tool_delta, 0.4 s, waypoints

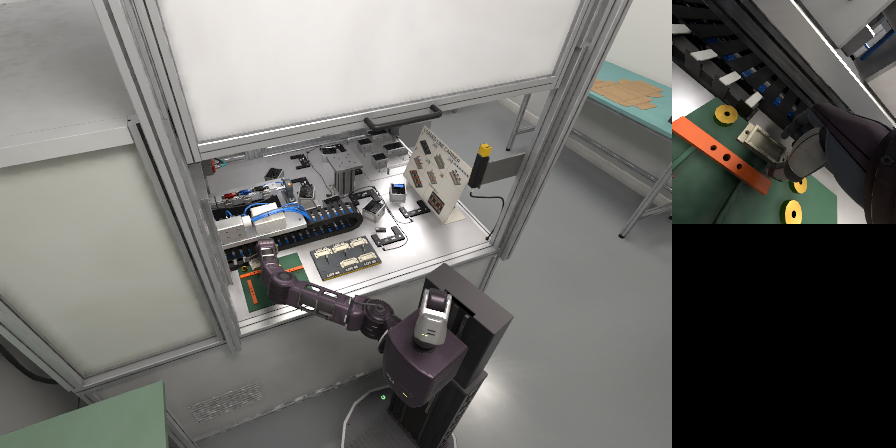R -314 1220 1052, 0 100 0, -38 0 92, 25, tips 12 13 105, 13 65 105, 5 36 62, -8 34 56, -18 33 51. Base. Camera 1252, 0 69 72, 100 0 0

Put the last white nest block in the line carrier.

R500502513500500499499t500500500m500500500r500500500l500501500 B500500500
